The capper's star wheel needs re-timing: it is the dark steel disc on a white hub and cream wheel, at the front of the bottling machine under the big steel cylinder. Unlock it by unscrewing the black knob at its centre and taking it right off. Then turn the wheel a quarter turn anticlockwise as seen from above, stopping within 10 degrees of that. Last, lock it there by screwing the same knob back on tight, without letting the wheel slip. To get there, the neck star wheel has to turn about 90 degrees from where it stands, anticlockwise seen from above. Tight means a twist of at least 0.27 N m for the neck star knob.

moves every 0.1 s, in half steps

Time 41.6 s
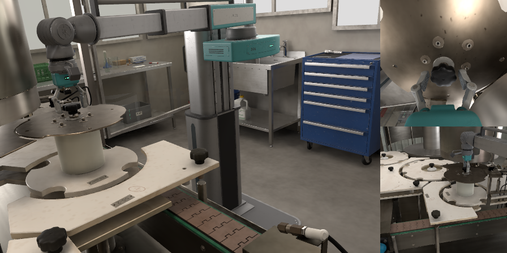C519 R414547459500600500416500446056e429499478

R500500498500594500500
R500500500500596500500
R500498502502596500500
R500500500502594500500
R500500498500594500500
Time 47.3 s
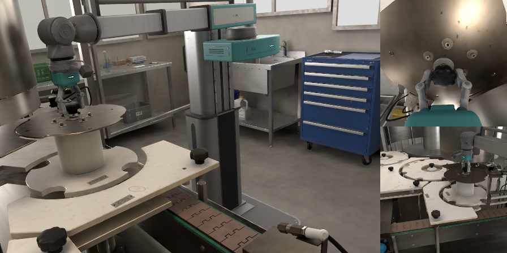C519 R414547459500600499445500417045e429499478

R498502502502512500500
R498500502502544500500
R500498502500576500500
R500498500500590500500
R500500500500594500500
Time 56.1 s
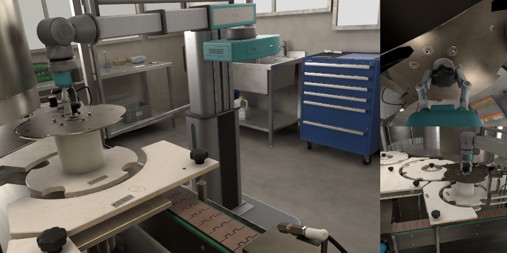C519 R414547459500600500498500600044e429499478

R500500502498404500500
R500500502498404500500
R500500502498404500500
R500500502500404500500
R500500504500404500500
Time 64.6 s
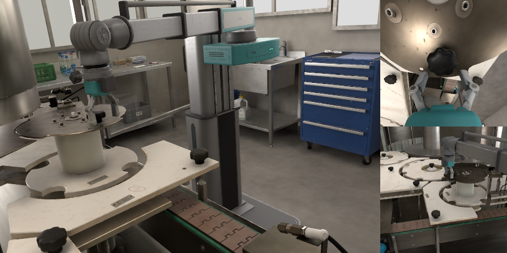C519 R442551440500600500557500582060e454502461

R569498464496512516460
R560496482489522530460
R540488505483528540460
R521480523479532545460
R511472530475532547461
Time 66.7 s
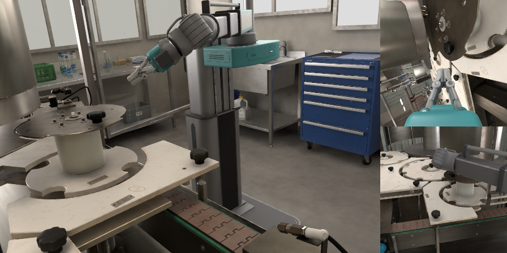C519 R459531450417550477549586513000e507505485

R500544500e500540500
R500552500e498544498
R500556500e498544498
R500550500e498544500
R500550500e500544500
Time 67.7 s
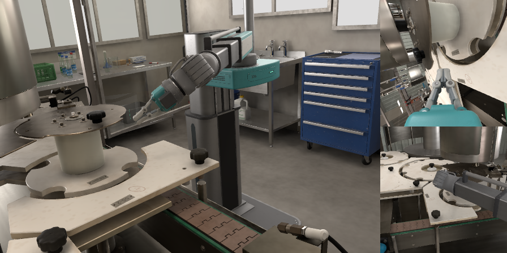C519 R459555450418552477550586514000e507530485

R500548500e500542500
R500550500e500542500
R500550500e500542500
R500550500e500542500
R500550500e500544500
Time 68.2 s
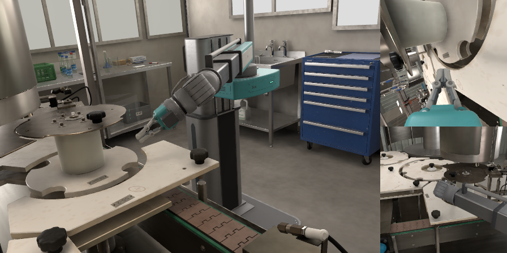C519 R459569450418552477550586514000e507542485

R500550500e500542500
R500548500e500542500
R500548500e500542500
R500546500e502542500
R500540500e502542502
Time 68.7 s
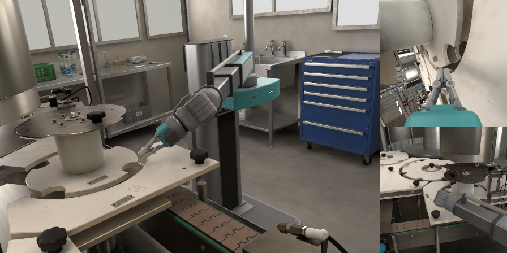C519 R459581450417551477549586513000e507555485

R500530500e504536502
R500518500500500502500e502520502
hold
hold
hold
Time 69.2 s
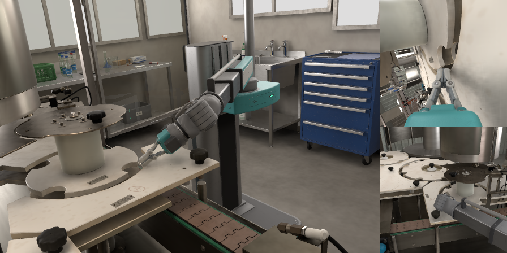C519 R459584449417550477548587513000e507560485

R492500500
R480502499500500498500
R470504497500500496500
R466506497502500496500
R466510499502500494500
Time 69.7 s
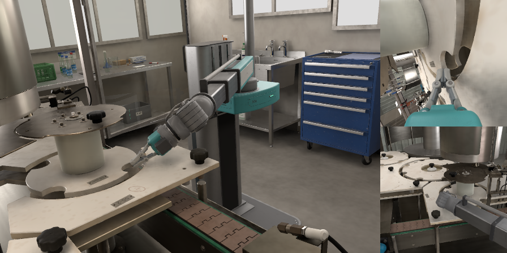C519 R452586449418553477551585514000e501560484

R470514499502500490500
R478520501504500486500
R484522502506500484500
R490520502504500486500
R496514502504500490500
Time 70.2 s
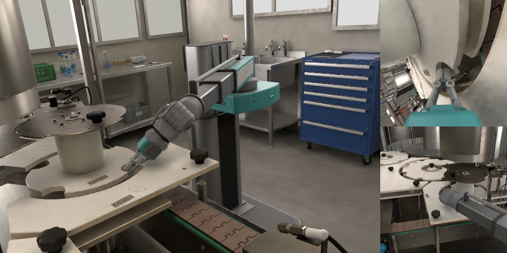C519 R447591449425563479561578517000e493560483

R500508506502498494500
R502502512500496498500
R502500516500496500500
R502500516500494500500
R502500516500494500500
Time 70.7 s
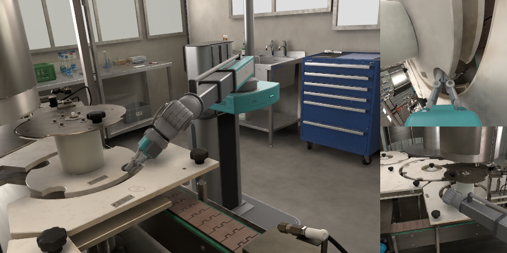C519 R448592453427564476561577520000e493560487

R502498516500494500500
R502500516500494500500
R500500518500494500500
R498498518500496500500
R497498522500496500500
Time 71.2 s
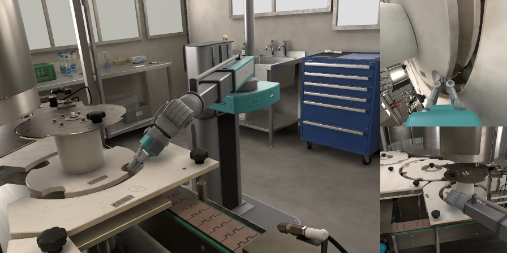C519 R449592455429564472560577523000e493560492

R495498528502496500500
R495498536502496500500
R493498542500496500500
R493498544500496500500
R493498540
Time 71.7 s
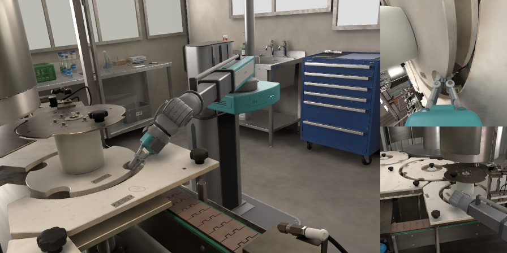C519 R449592459430564468559577526000e493560497

R493498534500498500500
R493498526500498500500
hold
hold
hold
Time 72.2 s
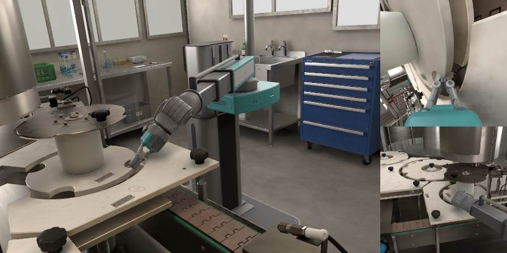C519 R449592461431564467558576527000e493560500

R490498518
R491498522500500500500
R489498528500498500500
R489496534500496500500
R487496540500496500500
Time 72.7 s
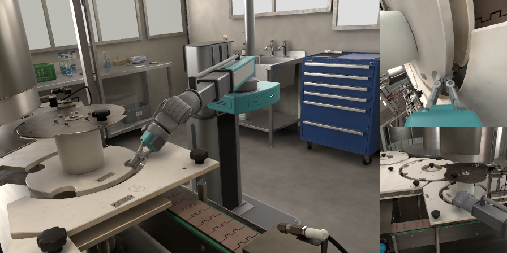C519 R449592462432564464557577529000e492560502

R485496546500496500500
R483496548502496500500
R479496551502496500500
R477496551502496500500
R475498551502496500500
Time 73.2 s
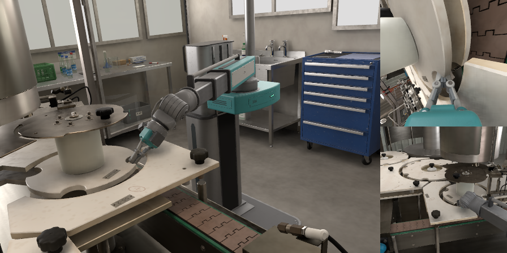C519 R448592468436564458555576534000e490560510

R473498551502498502500
R471498551502498502500
R469498549502498500500
R469498547502498500500
R467498545502500502500
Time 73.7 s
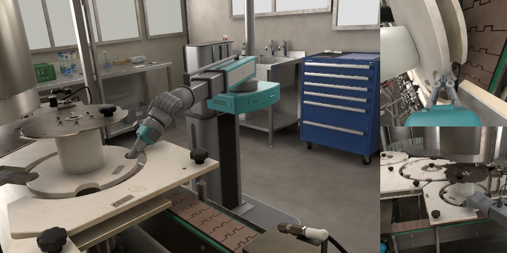C519 R445592475439564453551577538000e486560519

R467498541502500500500
R467498539502498500500
R465498537502496500500
R465498535502498500500
R465498535500498502500
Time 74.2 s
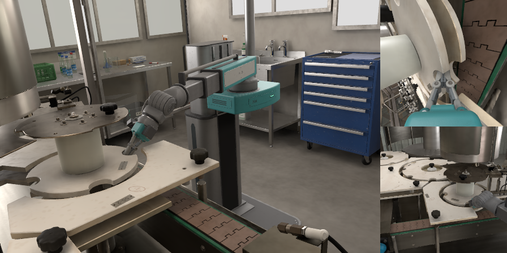C519 R441592480443565450549576542000e482560526

R463498533500496502500
R461498533502496502500
R459498531502498502500
R459498531500498502500
R457498529500498502500
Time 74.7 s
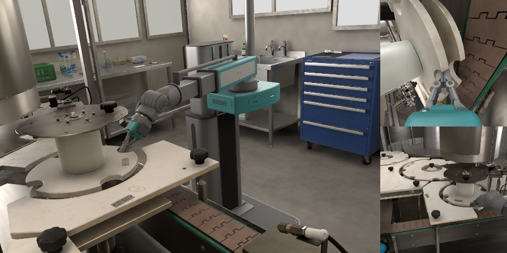C519 R436592485447564445545577545000e476560533

R457498529502498502500
R457498527502498502500
R457498525500496502500
R457498523500496502500
R457498521500498502500
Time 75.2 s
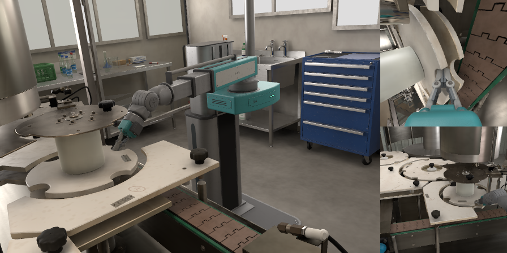C519 R430592489452564440541577549000e469560537

R457498519500498502500
R454498517500496502500
R452498515500496502500
R452498513500496502500
R452498511502498502500
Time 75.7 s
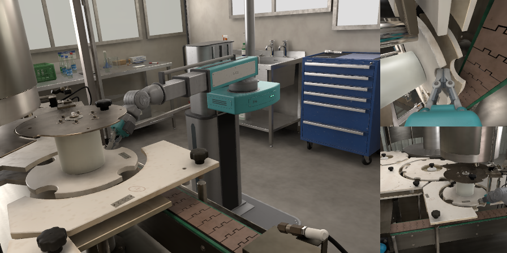C519 R425591491457564437538577552000e462560541

R454498511502498502500
R460500507500500502500
R466500505500502502500
R474500501500502502500
hold
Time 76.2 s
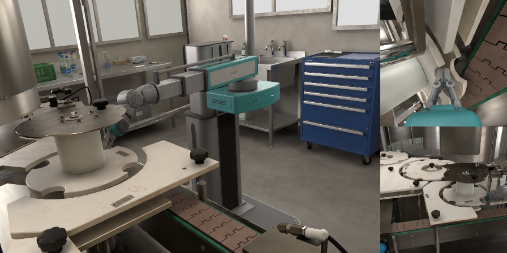C519 R419591493459565436536576554000e457560542

hold
hold
R500500496498506502500
R512496496496510504500
R520484503490510508500
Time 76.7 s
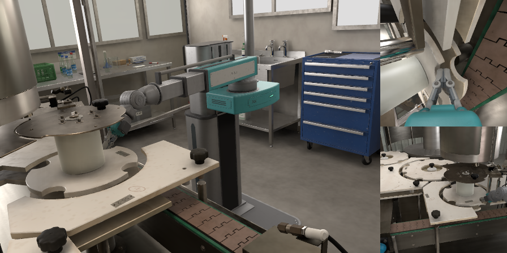C519 R421591493454562437537578550000e459560542

R522468513482506512500
R525468523482502512500
R531474527486498510500
R541484529492498506500
R543494529
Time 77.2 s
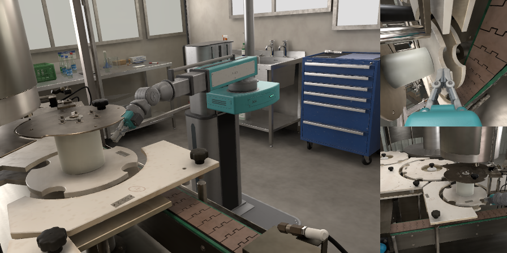C519 R429585499449550430530587540000e470560551

R537498523500498500500
R526498515
hold
R504500500
hold
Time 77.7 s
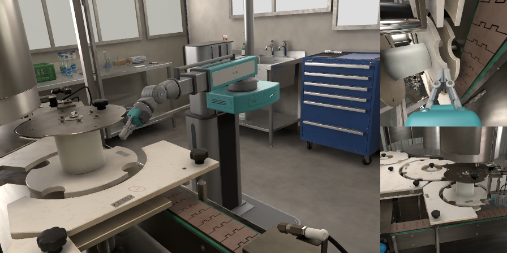C519 R435584502449550430530587540000e476560555

hold
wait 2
R500498500
R500492500e500492502
R500480500e500482502
R500468500e500470502
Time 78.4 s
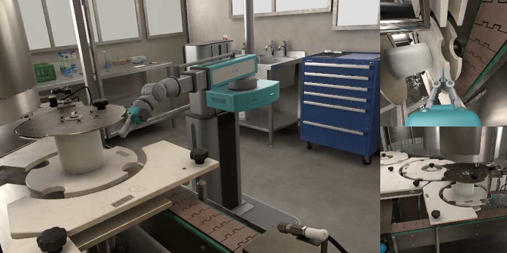C519 R435581502449550430530587540000e476558555

R500460500e500462502
R500454500e500458502
R500446500e502456504
R500444500e502456504
R500446500e502458504
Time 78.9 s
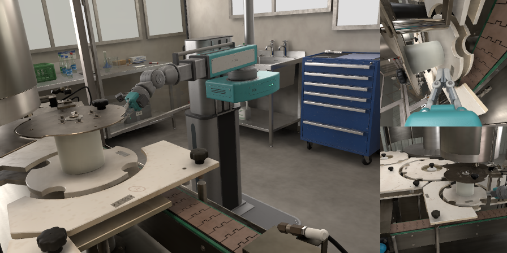C519 R435569502449549429529587539000e476546556

R500450500e500458502
R500448500e502456502
R500448500e502458502
R500450500e500458502
R500450500e500456502
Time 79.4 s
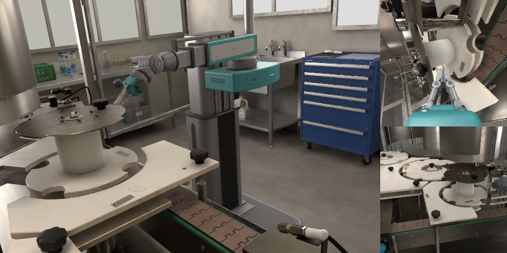C519 R435557502449548429529588539000e476534556

R500450500e500458502
R500448500e502458502
R500448500e502458502
R500448500e502458502
R500450500e500456500
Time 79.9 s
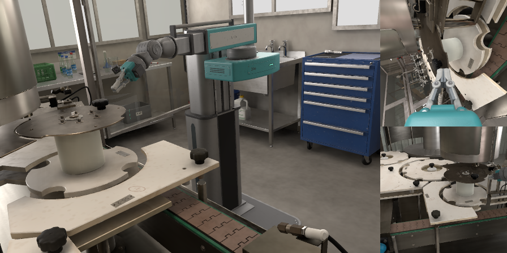C519 R435543502449548429528588539000e476521556

R502450500e500458500
R500450500e502458500
R500450500e500458500
R500450500e500456500
R500456500e500458500
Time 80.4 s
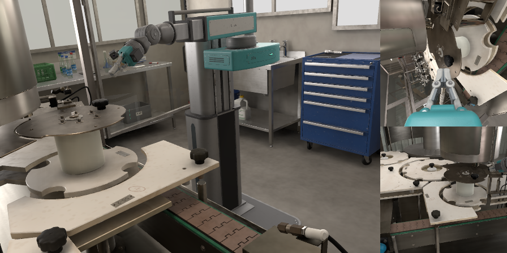C519 R435531502449549429529587539000e476509556

R500464500e498460498
R500476500e500474498
hold
hold
R502510496514490510540
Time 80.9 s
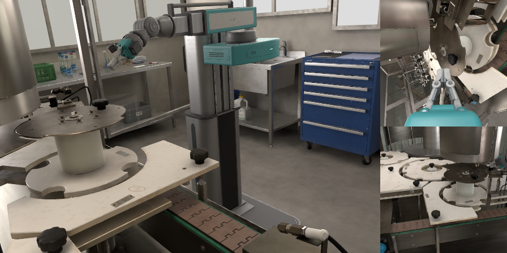C519 R435527502449550430530587540000e476503555

R502520494531478519540
R502530492545468527540
R504534492553460531540
R504536490555454531540
R504536490555450529540
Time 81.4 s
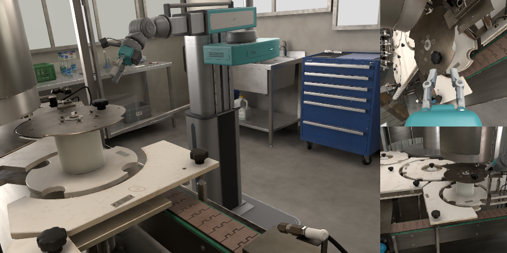C519 R436536500457568441485560579030e473503549

R504536490553448525538
R506536490553446519500
R506538490552444513500
R506538488554442507500
R506538484554444499500
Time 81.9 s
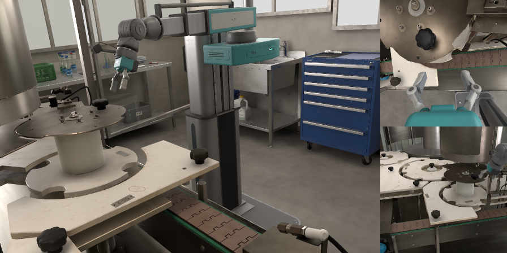C519 R437545497472587459441518579064e466503537

R508534482554448491500
R508524484544458487500
R506514490532470487500
R502506498516484492500
hold
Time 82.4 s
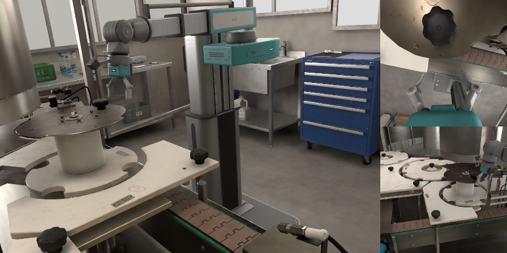C519 R438551494491598485417500556064e458503521

R500500500
hold
R500500498502502500497
R494502488506500498500
R485502474510500494500
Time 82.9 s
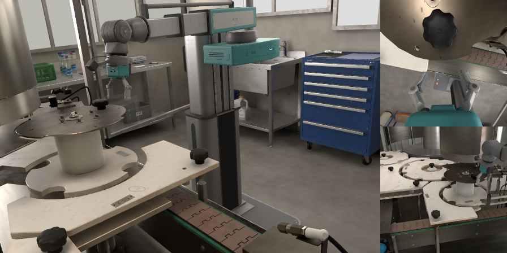C519 R437551492492599488418500557061e457503519

R477504461514500490500
R473502455516500490500
R471500453512500492500
R471500455508500494500
R477500463
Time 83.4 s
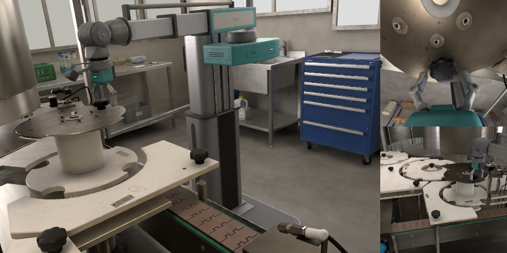C519 R430551480500600499418500557061e446503501

R483500474502500498500
R492498488
hold
R500500500500500500476
hold
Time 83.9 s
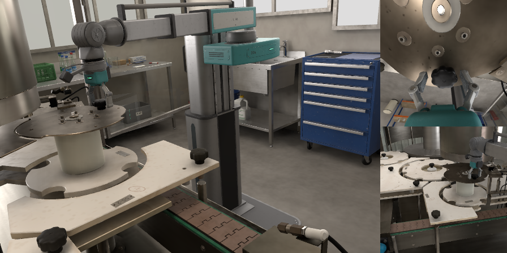C519 R428551478501600500418501557060e443502497

hold
hold
hold
hold
hold
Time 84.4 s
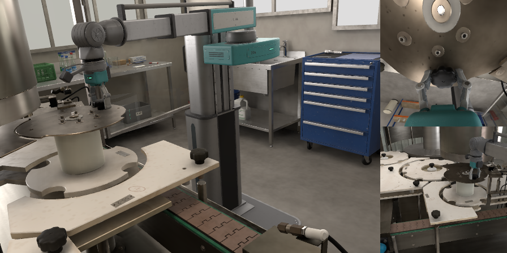C519 R428551478501600500418501557045e443502497

hold
R500502500500500500490
hold
hold
hold
